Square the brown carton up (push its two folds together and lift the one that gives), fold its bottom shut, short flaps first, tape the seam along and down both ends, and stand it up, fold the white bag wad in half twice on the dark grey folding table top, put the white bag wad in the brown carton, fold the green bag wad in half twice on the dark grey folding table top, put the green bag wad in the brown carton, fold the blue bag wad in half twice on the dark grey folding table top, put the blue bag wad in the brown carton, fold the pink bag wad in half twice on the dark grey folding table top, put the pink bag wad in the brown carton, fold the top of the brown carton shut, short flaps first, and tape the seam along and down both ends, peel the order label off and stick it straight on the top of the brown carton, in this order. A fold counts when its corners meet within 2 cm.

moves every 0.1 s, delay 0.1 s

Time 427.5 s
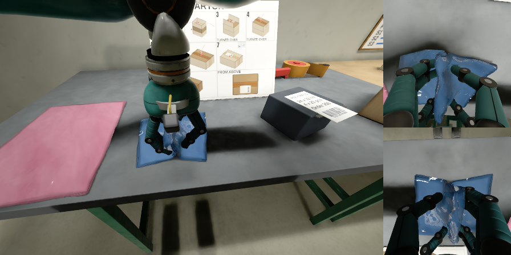C541 R491557300500600500401500486017t500484641i512518643m488519643e563475299 L488556326500600500599500514016t500515640i512482643m488481643e429488282 E493540

Rt500496503m500499502 Lt500503503i500500502m500499502
Lt500503503
Ri500500501 Li500499501
Rt500498501i500501501m500500501 Lt500502501m500499501
Rm500501501 Lt500502501
Rt500498501
Lt500502501i500499501
R500503501t500497501i500503501m500503501 L500503500t500503501i500498501m500498501
R500504501t500494501i500507501m500508501 L500504500t500508501i500493501m500494501
R501504500t500491501i500511501m500512501 Lt500512501i500488501m500490501
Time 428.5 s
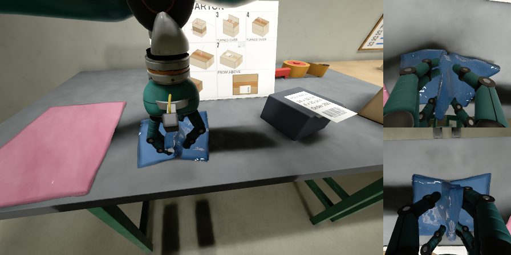C541 R491557300500600500401500486021t500479645i512518646m488517646e563475299 L489555326500600500599500514021t500519644i512482646m488480646e429488282 E493540

R501503500t500490501i500512501m500512501 Lt500512501i500488501m500490501
Rt500491501i500511501m500511501 Lt500510501i500489501m500491501
Rt500495501i500506501m500507501 L499503500t500506501i500493501m500495501
R500502500t500488500i500514500m500515501 Lt500513500i500486500m500487500
Rt500478499i500523499m500524500 L499503500t500523499i500476499m500477499
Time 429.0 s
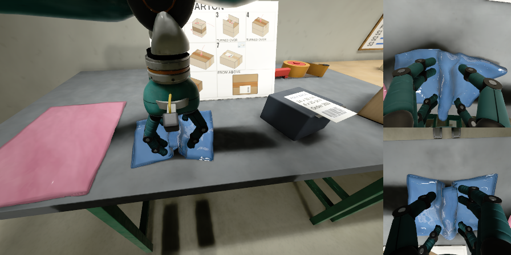C541 R491556300500600500401500486043t500469645i512529646m488529646e563475299 L489555326500600500599500514044t500531645i512470646m488470646e429488282 E493540

Rt500468498i500533497m500535498 Lt500533498i500466498m500467498
R501502501t500464496i500539495m500541495 L499502500t500535496i500463495m500464496
Rt500467495i500536493m500539492 Lt500529495i500469494m500471495
Rt500489500i500516499m500533490 Lt500522495i500478495m500486497
Rt500501502i500499503m500507499 Li500495500m500505502
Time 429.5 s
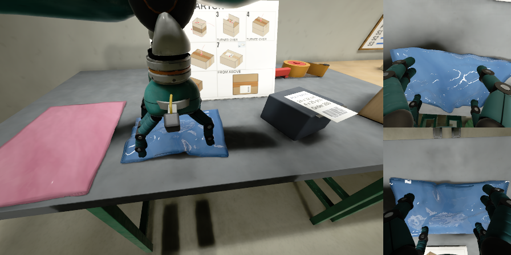C541 R491557300500600500401500486126t500423642i512578642m488579641e563475299 L488555326500600500599500514126t500572642i512428643m488428643e429488282 E493540

R500500500t500506504i500491505m500489506 L500501500t500491503i500512504m500513504
R500502500t500504502i500492504m500483508 L500502500t500479505i500514505m500510504
R500503500m500488505 L500503500t500471505i500518505m500513503
R500503500i500497501 L500504500t500467502i500521504m500519503
Rt500504502i500495502m500494503 Lt500467499i500524503m500524502
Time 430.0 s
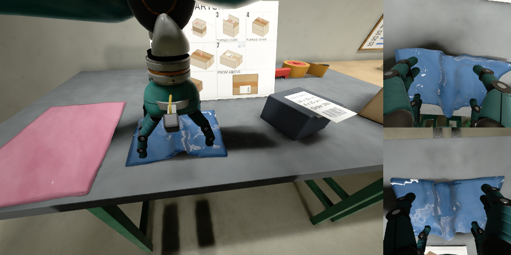C541 R491557301500600500401500486126t500428645i512572646m488573645e563476299 L489555326500600500599500514100t500556645i512439647m488439647e429489282 E493540

Rt500508503i500491502m500491503 Lt500476499m500519502
Rt500511503i500489503m500489503 L500505500500500500500t500488499i500512501m500513501
Ri500491502m500491502 L500504500t500501500i500505500m500505500
R501504499t500506501m500495501 L500503500t500506500i500500499m500501499
R501503500t500502500i500498500m500498500 Lt500503500i500506498m500506498
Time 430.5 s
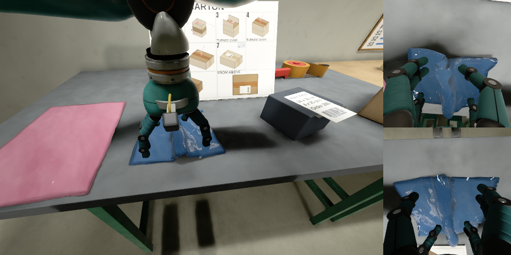C541 R491557301500600500401500486115t500434647i512566648m488566648e563475299 L488555326498600500599502514058t500530645i512455648m488455648e430488283 E493540

R501503500t500500499i500499500m500499500 L500502500t500497499i500507498m500508498
R502502500 Lt500498500i500505499m500506499
Ri500499500 Lt500498500i500503500m500504500
L500501501i500502500m500503500
Rt500499500
L500502500
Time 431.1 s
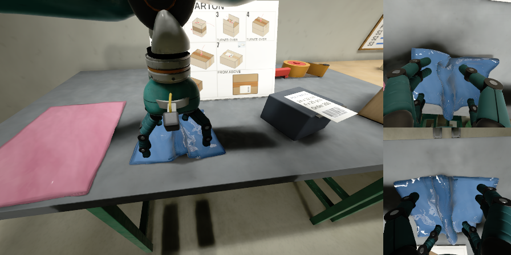C541 R491556300500600500401500486113t500434646i512565647m488565647e563475299 L489555326500600500599500514052t500531645i512462646m488462646e429488282 E493540

Ri500500499m500500499 L500503500
hold
R500503500
Lm500501500
Ri500499500m500499500 L500503500
hold
hold
Lt500500501
hold
Rt500501499
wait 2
Rt500501500
Rm500498500
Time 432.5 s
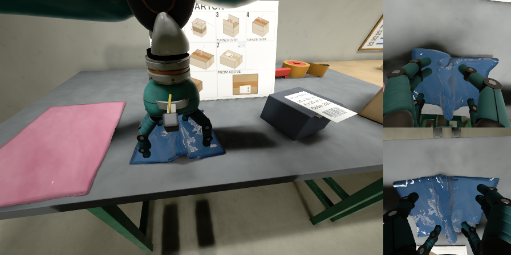C541 R491557300500600500401500486113t500434645i512565646m488565646e563475299 L489555326500600500599500514052t500531645i512462646m488462646e429488282 E493540

Ri500499500 L499502500
R501503500
R501502500 L500503500
Ri500498501
Rm500498501
hold
hold
R500503500
hold
R501502500
Ri500499500
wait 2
R500494500t500503501i500498501m500497501 L499492500
R500485500t500507501i500495501m500495501 L499482500t500501500i500502501m500502501
R500479500t500509501i500493501m500493501 L500476501t500503500i500503501m500503501
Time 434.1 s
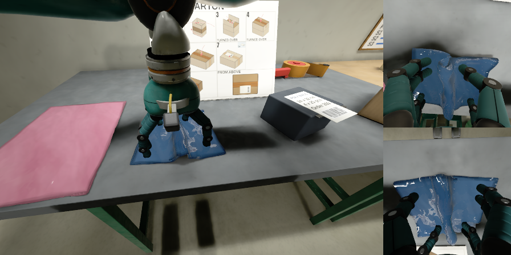C541 R491556300500600500401500486111t500435645i512563647m488564647e563475299 L489554326500600500599500514051t500531646i512462646m488463646e428488282 E493540

R501480499t500502500i500498500m500497500 L500477500t500495500i500504500m500504500
R503485500500500502500t500507499i500492499m500491499 L496482500500500497500t500488500i500511500m500511500
R505490501499500503500t500507499i500491499m500490499 L491489500500500494500t500488500i500512500m500512500
R505494501499500505500t500508499i500490499m500490499 L487496499501501491500t500494500i500512500m500512500
R505496501499501507500t500507500i500488500m500488500 L484499499502501489500i500501500m500501500
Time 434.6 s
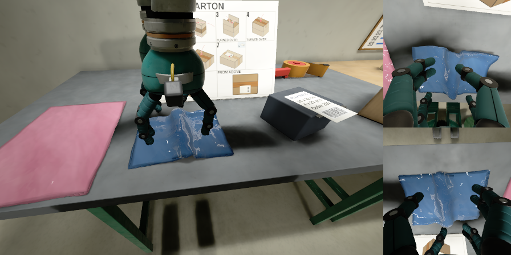C541 R492547300498600500401498486090t500446646i512553647m488552647e567470299 L487544326504600500599496514033t500523646i512472647m488472647e423484282 E493540

R506498501499501507500t500506500i500488500m500487500 L482501499502501487500t500491497i500505498m500505498
R506499501499500507500t500506500i500488500m500487500 L482503499501501487500t500498500i500504500m500504500
R506500501499500507500t500507500i500488500m500488500 L483503499501500487500
R507499501499500507500t500508500i500488500m500488500 L484503499502500487500i500503501m500503501
R507499501499500507500t500508500i500488500m500488500 L488502497501501489500t500494498i500505499m500505499e477506485
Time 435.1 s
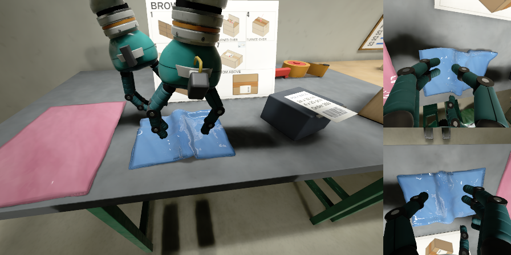C541 R495545301485599499402485487063t500455645i512536647m488535646e578471297 L478544326527596503596473512021t500518645i512479647m488480647e406489275 E493540

R507500502499501508500t500512500i500488500m500488500 L493502495501501492500t500501500i500502500m500502500
R507500502498501508500t500512500i500489500m500490500 L498501495501500495500
R507500502498500507500t500512500i500495500m500495500 L500501495500500496500
R506500502499500507500t500512500i500495500m500497500 L501500495500500497500
R505500502499500507500t500503499i500497499m500497499 L501501495500500498500
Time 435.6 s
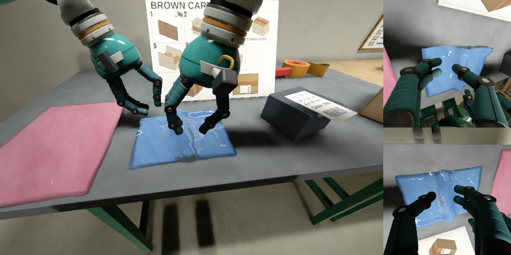C541 R498544302472596497405472489034t500470646i512521647m488520647e589473294 L475544324539592505591460510019t500518645i512482647m488482647e398492269 E493540

R505500504499500506500t500509497i500489497m500490497 L502500494500500498500
R505500506499500505500t500502500i500499500m500500501 L503500494500500498500
R504500508500501504500t500510498i500495499m500495499 L503500494500500498500
R503500509500501502500t500499502i500504502m500504502 L504501493500500497500
R502500510500500502500t500503499i500499499m500498499 L504501493500500497500
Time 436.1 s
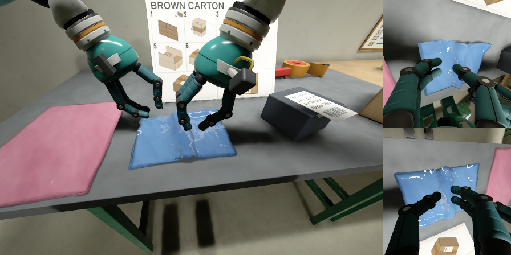C541 R501544304461592496409461489016t500481644i512515646m488515646e596475290 L476543320544590505589456510020t500519645i512482647m488482647e396493267 E493540

R502501511t500498502i500504501m500504501 L503500494
R502501511499500502500t500499501e500498500 L502499497500500499500
R501500511
R501500512500500502500
R501501511
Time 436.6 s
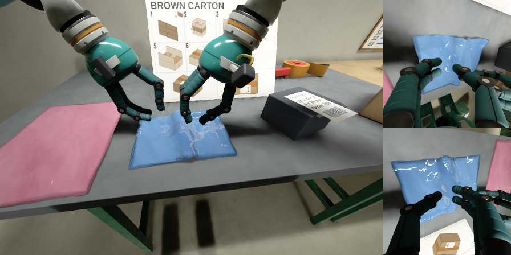C541 R502544310458591495410458490019t500481645i512517646m488517647e596475290 L478543318546588505588453510020t500519645i512482647m488482647e395494265 E493540

R502501511500500501500 L500501500
R502500511500500502500
R501500511
R501501512500500502500
R501501511
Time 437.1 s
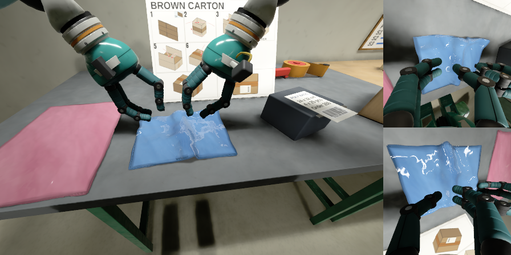C541 R503544317455589495411455490019t500481646i512518646m488518647e596476290 L478544318546588505588453510020t500519645i512482647m488482647e395494265 E493540

R502500510499501502500
R501500507
R500500502500500500500
hold
R500500500
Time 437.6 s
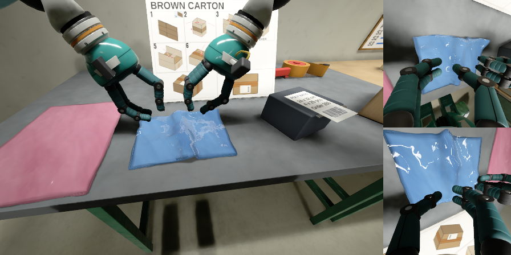C541 R503544321453588495412453491019t500481646i512518646m488518647e596477290 L478544318546588505588453510020t500519645i512482647m488482647e395494265 E493540

hold
hold
R499512500 L500512500
R497522500 L500522500
R497522499 L500522499
R498514500 L500512500
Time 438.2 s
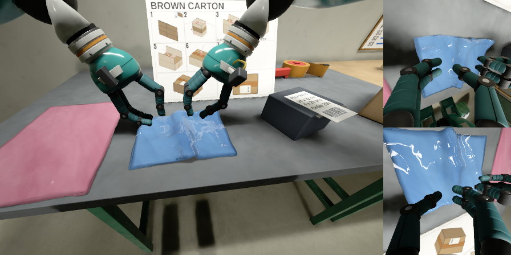C541 R503549320454588494412453490019t500481646i512518646m488518647e595480290 L478549318546589505588453510020t500519645i512482647m488482647e396497265 E493540

R500510500 L499509500501500500500
R500508499 L500507500
R500504500 L500504500
hold
R500501500t500499500 Lm500499500
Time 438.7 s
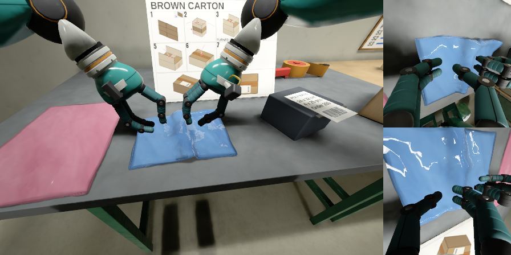C541 R502554321453588495412453490019t500482645i512518646m488518647e594483289 L478553318547588506588453510019t500519645i512483646m488483647e396499264 E493540

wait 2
R500501500t500498501 L500501500
R500502500 L500502500i500498500
R502502501t500497501 L497502499
R505502501 L493502499i500498501m500498501
R507502501t500496501 L490501499i500497501m500497501
R507502501 L490501499
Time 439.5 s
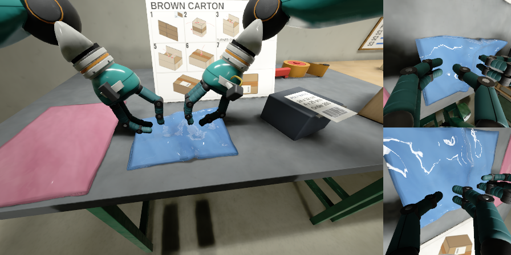C541 R503555321453588495412453490017t500483645i512518646m488518647e594483289 L476553318547588506588453510018t500519645i512484646m488484646e395499263 E493540

R508501501t500495502 L490501499m500496501
R508501501t500494502 L490501499i500496501
R508501501 L489501499
R507501501t500493502 L490502499m500495501
R508501501 L490502499i500496502
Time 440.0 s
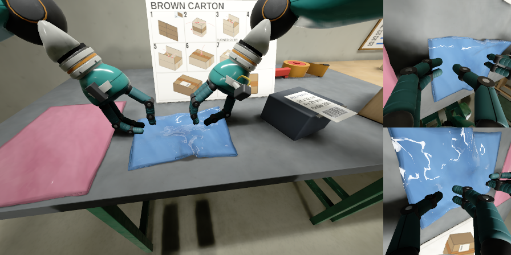C541 R507555321453588495412453490018t500483645i512518646m488518647e597483288 L471553317547588506588453510019t500519645i512483646m488483646e392498261 E493540

R508502501 L490501499m500495502
Rt500493502e503496499 L493501499
Rt500492502 Li500495502
Rt500491503
Li500496501
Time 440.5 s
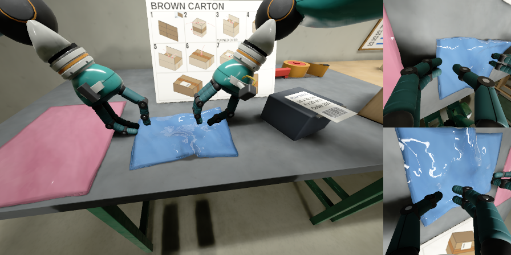C541 R509555321453588495412453490018t500482645i512518646m488518647e598482287 L468553317547588506588453510020t500519645i512482647m488482647e390498259 E493540

R502502501
Rt500491503
R502500500 L499500500
R502490500 L500490500i500495501
R501479499 L501479501499500501500
R497477491503501496500t500498500 L506478504498501505500i500500499m500501499
R493483480504501492500t500505498 L510486507496501511500i500503499m500503499
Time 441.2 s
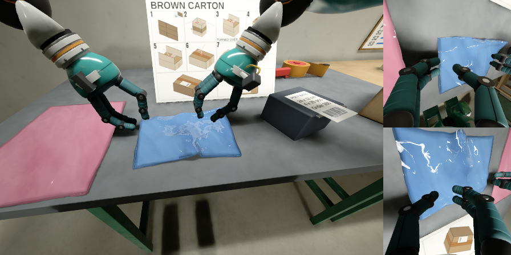C541 R509549321454589495412454490026t500474648i512518646m488518647e600479287 L468547317545589505588455510023t500519645i512478648m488479648e389496260 E493540

R489491470506501488500t500506498 L514494509494501515500
R488495465507502486500t500505498 L515496511494501517500
R487497463508502485500t500503499 L516497511494501518500
R486498464508502485500 L516497511494501518500i500501500e544482529
R482499471507502486500 L516498511494501518500e547482526
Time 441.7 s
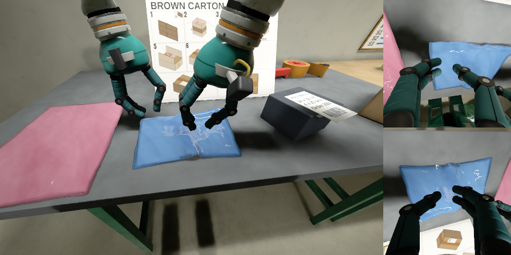C541 R503545304477597508403478488020t500480645i512518646m488518647e592471292 L475545322518598495598483511020t500519645i512481647m488482647e406488275 E493540

R479500480507502487500e449494514 L515498510495501516500e547485520
R476501488507502487500 L510498506497500510500
R474502493506502488500
R472505494506502488500
R474504495506501489500
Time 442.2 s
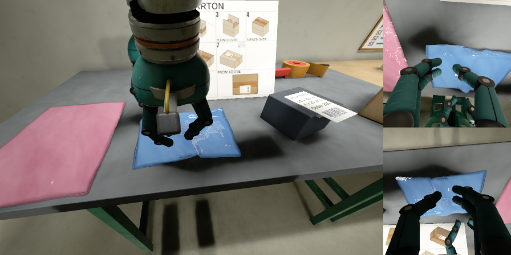C541 R491545296501598521400503491020t500481645i512518646m488518647e565469299 L480544325499599488599503511020t500519645i512482647m488482647e424482283 E493540

R484502497504501493500
hold
hold
hold
R502511498 L501512500
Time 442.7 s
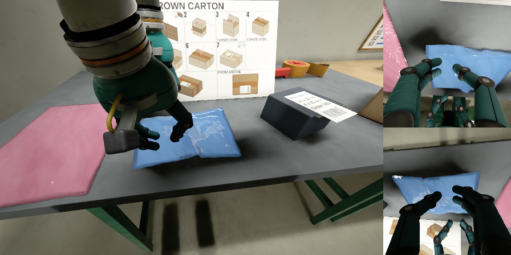C541 R486546295510596526401512492020t500481645i512518646m488518647e550470299 L480544325499599489599503511020t500519645i512482647m488482647e424482283 E493540

R503521496 L502523500
R503521497 L503524500
R502513499 L502517500
R500509499 L501513500
R499508499 L500511500
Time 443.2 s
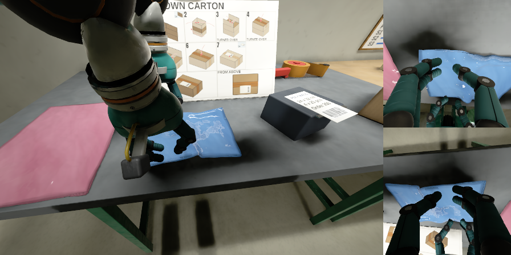C541 R487554294510596526401512492020t500481645i512518646m488518647e551475298 L481553325499599489599503511020t500519645i512482647m488482647e426487282 E493540

R500505500 L499507500
hold
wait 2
R500502501 L499504500
R500502503
R500502505
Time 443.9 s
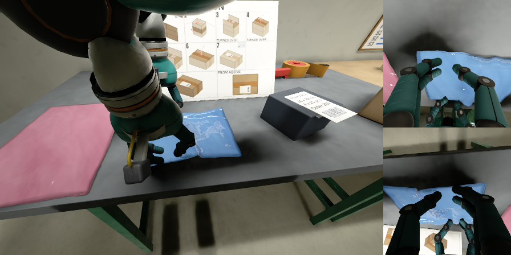C541 R487556294509596526401512492019t500481645i512517646m488518647e551476298 L481555325499599489599502511020t500519645i512482646m488482647e427488282 E493540

R500501507i500502502 Lt500500501
R499501508i500503502
R498501508500500500500i500504502
R498501507i500505502
R499501507 Li500499501
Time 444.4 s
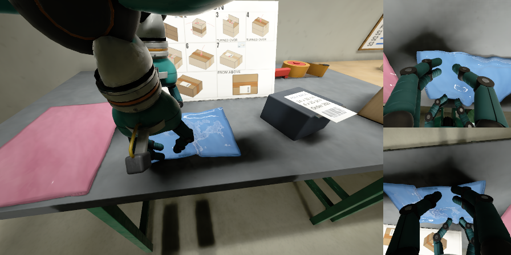C541 R486556296509596525401512492018t500481645i512515646m488518647e551476298 L481555325499599489599502511019t500519646i512482646m488482647e427488282 E493540

R499501507i500506502
R499501508i500506502
R498501507i500507502
R499501505i500507503
Lt500501500
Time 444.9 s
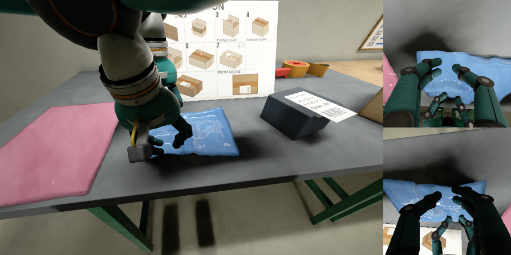C541 R486556300509596525401512492019t500481645i512516646m488518647e551476298 L481555325499599489599502511019t500518646i512482647m488482647e427488282 E493540

hold
Ri500507502
hold
Ri500507502
R500502501499500500500
R499503502495500499500i500507502 Lt500501501
R499504503491500498500
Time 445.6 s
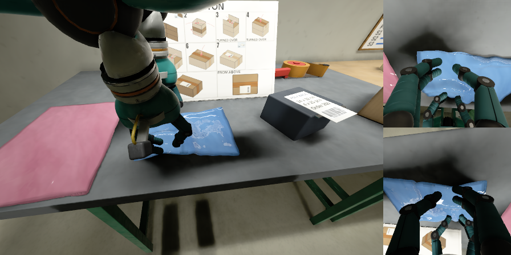C541 R486556300509597524401511492019t500481645i512517646m488518647e551476298 L481555325499599489599502511019t500519645i512482646m488482647e427488282 E493540

R499504503489500498500 Li500498501
R500505503488500499500i500508503
R500505504488500499500
R500506503489500498500
L499504500
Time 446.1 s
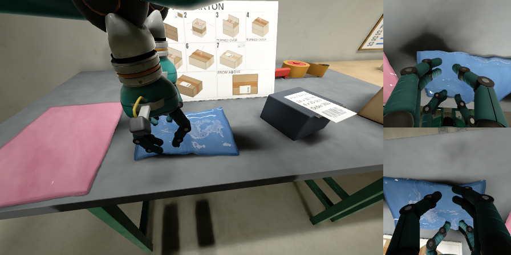C541 R485556301511599503401511489019t500481645i512517646m488517646e552477298 L481555325499599489599502511019t500519646i512482647m488482647e427488282 E493540

R501505501498500499500i500509503 L499503500t500502500
hold
Rm500502501
Rm500503502
hold
Ri500510503
Rm500504502 L499503503i500497501
L498503506
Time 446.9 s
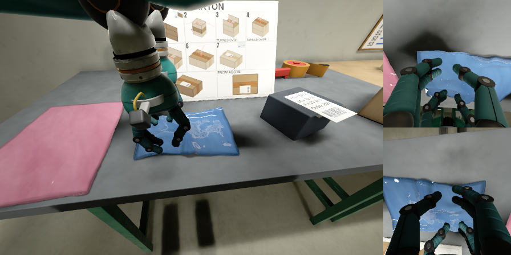C541 R485556301511599500401511488019t500481645i512517647m488517646e551478298 L481555325499599489599502511020t500519645i512483647m488482647e427488282 E493540

R501506500 L498503508t500501501
Rm500504502 L498503509
Ri500509502 L498503509t500500501
Rm500505502 L498504509
L498504510
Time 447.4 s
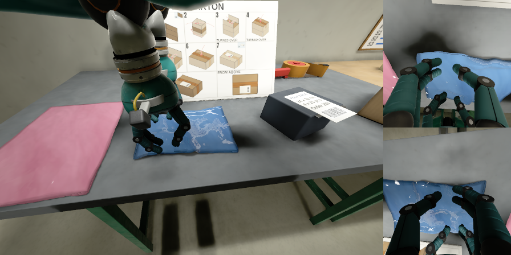C541 R485556302511599500401511489019t500481645i512518647m488517646e551478298 L480555329499599489599502511020t500519646i512482647m488482647e429488283 E493540

L497504511500500501500
L497504510
Ri500507502m500505502 L497504509
L497504507t500503501
R501506499i500506502 L498504505i500499501
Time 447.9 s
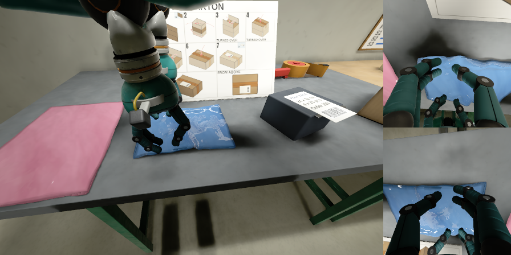C541 R485556302511599501401511489020t500481645i512520647m488517646e551478298 L480555333499599488599503511019t500518645i512481647m488482647e433487284 E493540

hold
Lt500504501
Ri500505502 Lm500499500
Rm500506502
R501504499 L499502502i500500499
R501494499i500504502e499493501 L499492502
R502484499t500495500i500509502m500511502e501487502 L500482502t500508501i500496500m500494501
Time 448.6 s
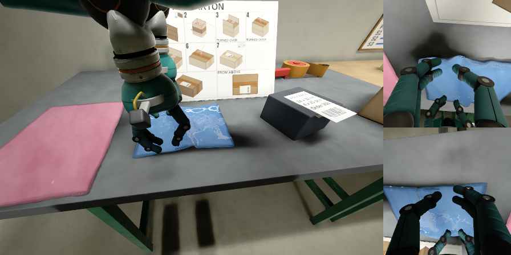C541 R485556302511599501401511489021t500481645i512520647m488518646e551478298 L480555334498599488599503511019t500519645i512481647m488483646e434487284 E493540

R503480501500500500500t500487500i500514500m500516500e505486502 L503479500501500500500t500514500i500488500m500485500
R505484501500500501500t500483500i500513498m500514499 L507484498502500500500t500516499i500483500m500482500
R507489502499500502500m500509498 L509491497502500500500t500511499
R508491504499500503500i500503499m500503499 L510493498502500500500m500493500
R508493504500500503500 L510494497502500499500i500497500
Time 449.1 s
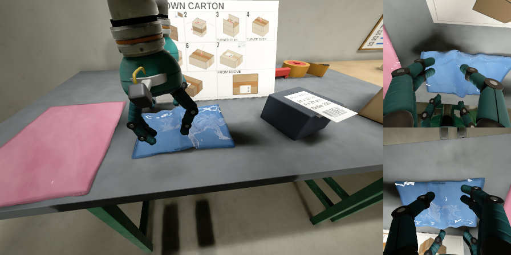C541 R487548302510599500401510489052t500466645i512535647m488535647e555472299 L482546333498600491599503511052t500536646i512467647m488467647e432483284 E493540

R508494503500500503500 L511494497502500499500
R508494502500500503500 L511494497502500500500
R509494503500500503500 L511493497502500500500
R509494504500500503500 L511494498503500500500
R509494503499500503500 L510494498503500500500e502494502
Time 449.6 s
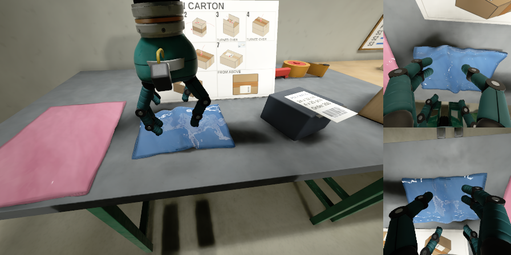C541 R492544304504600501401504489055t500463645i512536647m488536647e563470299 L488542332499600495599502511055t500537645i512464647m488464647e433481285 E493540

R509494503499500502500 L510494497502500500500
R508494503500500502500 L510494497502500500500
R504496502 L507497498
hold
R500501500
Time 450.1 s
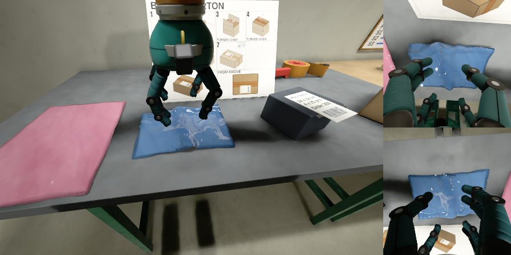C541 R496540305500600500401500489055t500463645i512536647m488536647e570468299 L493539331499600500599501511056t500537645i512464647m488464647e434479285 E493540

hold
hold
hold
R500515500 L501515501
R500530500 L501529501
R500534500 L502534500
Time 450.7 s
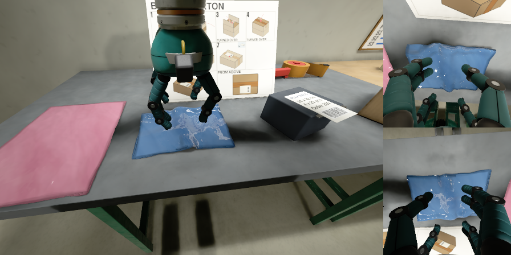C541 R496545305500600500401500489055t500463645i512536647m488536647e570470299 L493543331499600500599501511056t500537645i512464647m488464647e435480285 E493540

R499527500500500501500 L502527501
R500519500 L501519500
R500511500 L500512500
R500507500 L500507500
R500507500 L500507500
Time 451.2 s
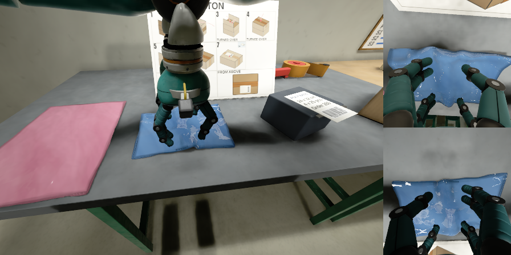C541 R496555305500600500401500489055t500463645i512536647m488536647e569477298 L494554331499600500599501511056t500537645i512464647m488464647e438487284 E493540

R500505500
hold
Ri500501500
hold
Rm500501500
hold
R501503500
L499504500
R501504500500500500500t500504500i500496500m500497500 Lt500496500i500504500m500504500
Rt500505500i500495500m500495500 Lt500495500i500505500m500505500
